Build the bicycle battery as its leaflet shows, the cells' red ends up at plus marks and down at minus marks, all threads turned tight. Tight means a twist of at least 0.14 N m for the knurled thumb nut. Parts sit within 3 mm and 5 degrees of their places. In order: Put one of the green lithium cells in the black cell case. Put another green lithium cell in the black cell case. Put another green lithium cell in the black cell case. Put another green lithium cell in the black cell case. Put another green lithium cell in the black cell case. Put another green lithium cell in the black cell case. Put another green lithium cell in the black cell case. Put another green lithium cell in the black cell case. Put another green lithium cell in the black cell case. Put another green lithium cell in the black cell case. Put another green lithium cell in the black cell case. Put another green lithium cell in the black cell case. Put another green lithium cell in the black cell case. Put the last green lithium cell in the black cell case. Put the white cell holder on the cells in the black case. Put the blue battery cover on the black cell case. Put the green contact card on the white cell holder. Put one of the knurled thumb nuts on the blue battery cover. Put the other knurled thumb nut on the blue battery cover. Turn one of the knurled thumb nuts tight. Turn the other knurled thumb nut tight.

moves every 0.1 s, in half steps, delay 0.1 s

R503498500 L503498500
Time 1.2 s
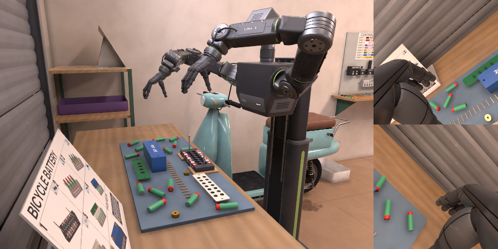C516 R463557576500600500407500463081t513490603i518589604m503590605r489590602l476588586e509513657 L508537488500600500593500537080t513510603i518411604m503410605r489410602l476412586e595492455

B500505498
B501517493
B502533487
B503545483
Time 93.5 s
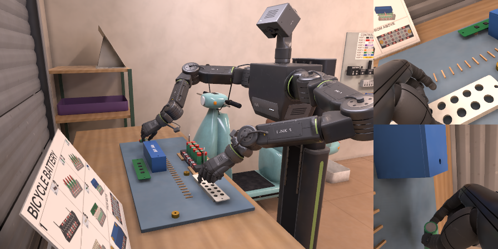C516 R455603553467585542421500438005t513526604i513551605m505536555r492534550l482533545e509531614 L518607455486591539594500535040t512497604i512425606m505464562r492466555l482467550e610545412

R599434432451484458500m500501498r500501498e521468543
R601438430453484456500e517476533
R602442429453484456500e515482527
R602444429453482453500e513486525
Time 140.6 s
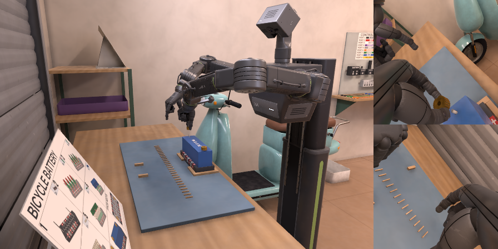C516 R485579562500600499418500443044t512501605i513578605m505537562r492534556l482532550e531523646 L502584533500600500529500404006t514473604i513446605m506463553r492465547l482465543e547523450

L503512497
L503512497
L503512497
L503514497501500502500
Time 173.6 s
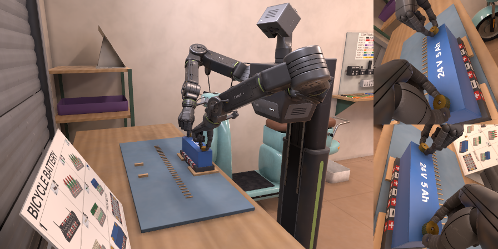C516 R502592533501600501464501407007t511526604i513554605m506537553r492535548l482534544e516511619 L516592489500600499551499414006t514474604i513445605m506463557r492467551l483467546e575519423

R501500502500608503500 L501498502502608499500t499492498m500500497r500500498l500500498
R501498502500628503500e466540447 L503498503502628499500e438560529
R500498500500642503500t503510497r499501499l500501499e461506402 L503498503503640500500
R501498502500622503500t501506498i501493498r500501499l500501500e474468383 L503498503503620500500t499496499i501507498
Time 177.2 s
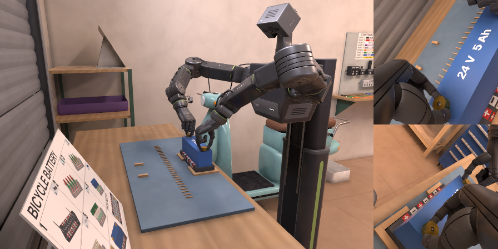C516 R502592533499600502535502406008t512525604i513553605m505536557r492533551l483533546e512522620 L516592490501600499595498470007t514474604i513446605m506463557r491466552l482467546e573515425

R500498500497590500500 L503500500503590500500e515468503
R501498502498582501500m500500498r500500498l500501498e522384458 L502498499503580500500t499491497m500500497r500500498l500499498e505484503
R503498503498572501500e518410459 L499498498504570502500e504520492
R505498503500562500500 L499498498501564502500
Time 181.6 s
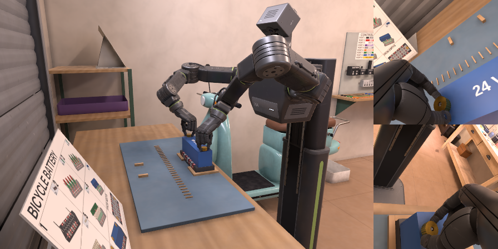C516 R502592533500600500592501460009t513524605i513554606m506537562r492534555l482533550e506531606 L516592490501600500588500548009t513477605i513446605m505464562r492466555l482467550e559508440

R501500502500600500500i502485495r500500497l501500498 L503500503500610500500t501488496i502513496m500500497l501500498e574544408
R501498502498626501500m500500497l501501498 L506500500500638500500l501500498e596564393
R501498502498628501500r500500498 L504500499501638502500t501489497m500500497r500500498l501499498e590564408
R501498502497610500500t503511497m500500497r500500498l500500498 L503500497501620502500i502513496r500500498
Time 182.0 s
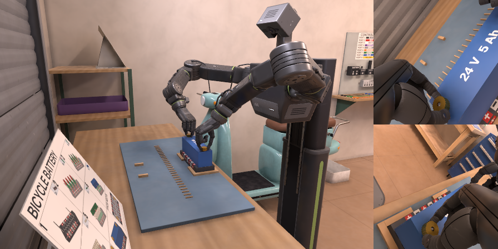C516 R502592533499600502549502413008t512525604i513553606m506537558r492534552l483534547e511526618 L516592490502600499598498479007t514474604i513446605m505464559r492466552l483467547e572515426

R501498502497592500500 L503500500503600500500t499491498m500500497r500500498l500500498
R500498503497580500500m500500497r500500498l500500498e518430503 L503500500503588500500r500500498l500500498e510472505
R503498503498578501500e516428491 L500500500503584500500
R505498503500578500500m500500498r500500498l500500498e510458494 L500500500501584502500m500500498r500500498l500500498
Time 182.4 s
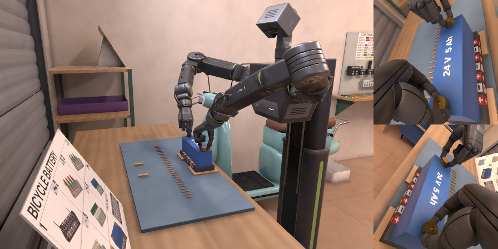C516 R502592533499600501498501400008t513525604i513553606m506537555r492534550l482533545e515515621 L516592490501600499570499429006t513474604i513446605m505464556r492466550l482467545e576513424

R506500500500578500500e501516510 L500500500503586500500
R503500500500586500500t501510497m500501498r500501498l500501499 L503500500502594499500
R501500502498606501500 L503500500502614499500m500499498r500499499l500499499
R500498503497624503500 L503500500502634499500e435568531
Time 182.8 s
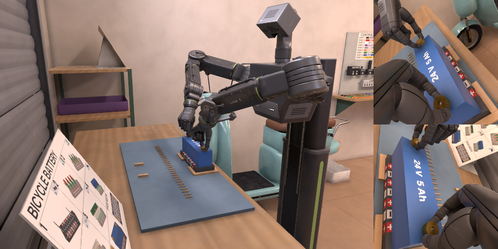C516 R502592533501600502449502414008t512526604i513554606m506538553r492534548l482534543e514519622 L515592490500600498521498402007t514474604i513446605m505463554r492466548l482467544e573525423

R501498502498636504500e464518426 L503500500503646497500e416548555
R501498502498620504500t501506499i501491498e468486404 L503498500503630497500t499495499i501509498e417520563
R503498500498578504500t499501500i500499500 L503498500503584497500t500499500i500502500m500500501
R503498500500534503500t499500500i500501500 Lt500501500i500499500
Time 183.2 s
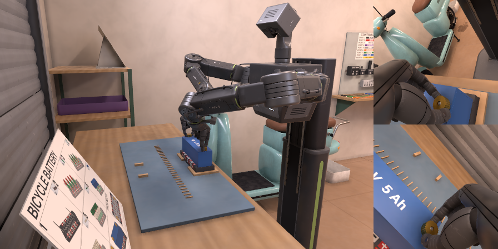C516 R502592533500600500405500467009t512524604i513553606m506538552r492535548l482534543e509519610 L515592490500600500449500414008t514474604i512445606m505463553r492466548l482466543e560530431

R503498500501506502500t500500499i500502500 L504498502499508498500t500502500i500499500
R503498500501484502500t500499500i500502500 L504500502498482501500t500502500i500499500
R501500502500446500500t500498500i500503500e515494542 L501500502498442501500t500503500i500498500e533490474
R501500502502412499500t500494500i500506500m500499503r500500502l500500501 L503500500498404501500t500506500i500495500m500501502r500500502l500501502
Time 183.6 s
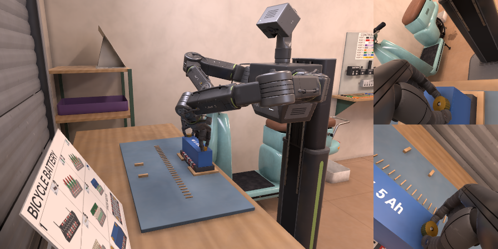C516 R502592533500600500408500461012t512523604i513556606m506538552r492535548l482534543e510519611 L515592490500600500455500411011t514477604i513444606m505463554r492466548l482466543e562529430

R501498502502390499500t501494500m500498506r500500503l500498502 L503500500500382500500t499505500i500494499m500501503r500501503l500501503e569468452
R504498502500384500500t501496500m500498506r500499503l500499504e529498565 L503500500500376500500i500494499m500500505
R501500502499388498500i500502499m500500505r500499505e520506549 L500500500501378502500m500500505r499500505l500501504
R501500502497396500500m499501504l500500502 L500498503501386502500i500497500m500500505
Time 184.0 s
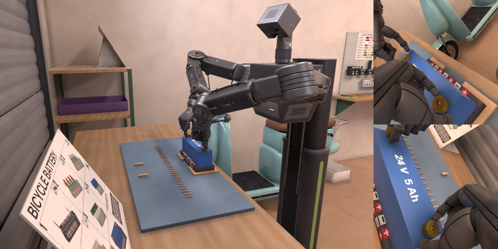C516 R503592533500600502452502412019t513517604i512561606m506536559r492534552l482533547e514517622 L516592489500600498526498403018t513482604i513438605m505463559r492466552l482467547e573522424

R497498500497410500500r499501503l500500501 L500498503503404503500l500500503e510398528
R496498498497426500500m500500502r499500502l500500503 L504498502501420502500m500500502r500500502e496404542
R499496498497436500500l500500501 L506498500502432499500i499499501e500454521
R502498499497434500500i500499500l500500501 L507500505502430499500e507526484
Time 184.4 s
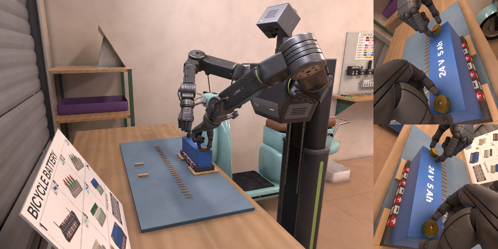C516 R502592533499600501499501400020t513517604i513562605m505536562r491533555l482533549e514518622 L516592490501600499571499429019t513482604i513436605m505464562r491466555l482467550e574506428

R503498500499418498500l501500501 L503500503500412500500t500501500i500501500e504578465
R502500499500400500500 L499500498500390503500i500501500
R502500499499388498500e470550449 L495498494498374504500
R502500499499382498500 L495498497500370503500i500501500e428520545
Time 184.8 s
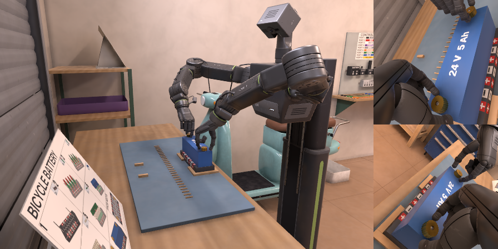C516 R502592533499600501551501414019t513517604i513561605m505536562r491533556l482533550e511528619 L516592490501600500598499481019t513483604i513438605m505464562r491466555l482467550e573518425

R503498500499382498500 L498498501500370503500e410484576
R503498500500390500500t500503500i500498500e472504408 L501498502498382501500t500497500i500503500e411450599
R503498500500426500500t500505500i500497500 L504498502497420503500t500495500i500504500e438446584
R503498500i500497500 L503498500i500504500
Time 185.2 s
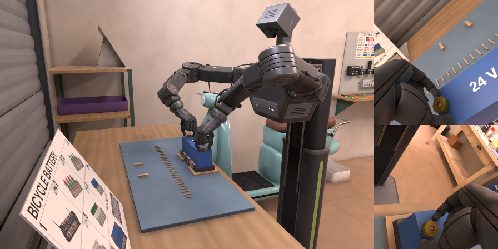C516 R502592533500600499593499462016t513520604i513560605m505536562r491533556l482533550e506530605 L515592490500600501588499548016t513480604i513440605m505464562r491466555l482467550e559512438

R503500500503492500500t500504500i500497500 Lt500496500i500505500e488474529
R504498499503502503500t500504500i500497500 L502498499499500498500t500496500i500504500
R503500500501504502500i500497500 Lt499496500i500504500
R501500502501504502500t500501500i500497500 L502498499499504498500t499501500i500505500
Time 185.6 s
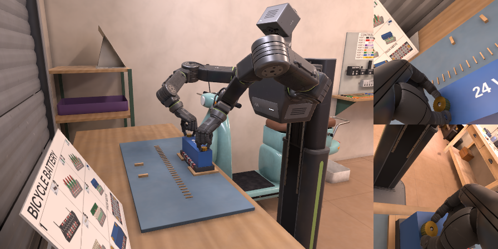C516 R502592533500600500594500465011t513523604i513556605m506536562r491533556l482533550e506530604 L516592490500600500586500552010t513477605i513445605m505464562r491466555l482467550e558508441

R501500502500504500500t500498500i500497500 Lt500498499i500502499
R503498500500514500500i500497500 L502500499500516500500t501493498i501506498m500500499r500500499e509494492
R503498500500552500500t500503499i500498499e511490538 L503500500500556500500t501488497i501509497m500500497r500500497l501500498e535504460
R501500502501594502500t501509498i501494498m500500498r500501498l500500499 L503500500500602500500t501487497i501510497e570536415
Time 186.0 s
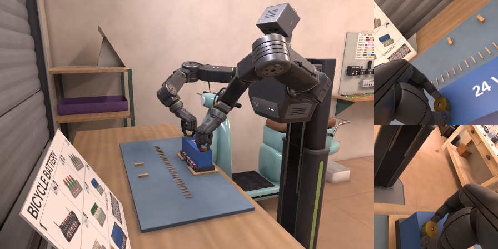C516 R502592533500600500589500455010t513523604i513555605m506536562r491533556l482533550e507529607 L515592490501600500591499542008t513476604i513447605m505463561r491466554l482467549e560508439

R501500502498624501500t501513497i502490497m500500497r500500497l500500498 L503500500500634500500m500500497e593562393
R502498499498630501500 L504500499501642502500m500500497r500500498l501500498e593564406
R502498499497616500500t501509498m500500497r500500498l501500498 L503500497501626502500i502510497r500500498
R500498500497596500500t502509497r500500498l501500498e525438523 L502500499504604502500t499490497i502511497m500500497r500500498l500500498e536494480
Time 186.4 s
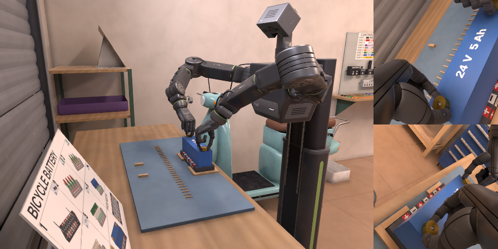C516 R502592533499600502536502407007t512525604i514554605m506536559r491533553l482533548e512522619 L516592490501600499593498464006t514474604i513445605m506463557r492466552l483467547e574516424

R501498502497582500500t502510497m500500497r500500498 L500500500503590500500e511474501
R503498500498572501500r500500498l500500498 L500500500503578500500t499491497m500500498r500500498l500500498
R503498500498564501500e520392444 L500500500501570502500m500500498r500500498
R506498500500558500500m500500498r500500498l500500498e515428459 L500500500501564502500
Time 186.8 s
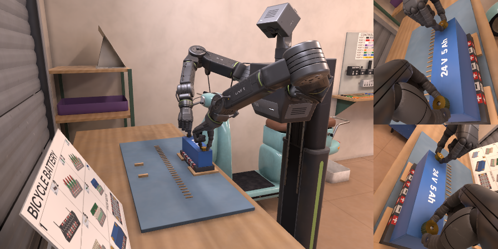C516 R502592533499600501491501400007t513526604i514554605m506536556r492533551l482533546e516506616 L516592490501600499565499424007t514474604i513446605m506463555r492467549l482467545e575513424

R506498500499556498500 L500498500503562500500
R503498500499556498500 L501498502503562500500m500499499r500499499l500499499
R501500502498574501500m500501498r500501498l500501499 L501500502500580500500
R500498500500600503500 L501500502500608500500
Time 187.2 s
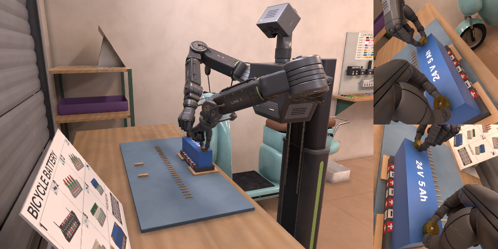C516 R502592533500600501457501410007t511526604i514554605m506537554r492533549l482533544e515509618 L515592490500600499531499405007t514474604i513446605m506463553r492466548l482466544e574523422

R500498500500624503500e467552467 L503500500500634500500e428552542
R497498500497634503500t504508498i501491498 L503498500502644499500t498491497r500499499e410536563
R500498500497608503500t501504499i500496499 L501498502502616499500t499496499i501505499e424508562
R500498500500562503500t499500500i500501500 L501498502502568499500t501500500i501500500r500501500
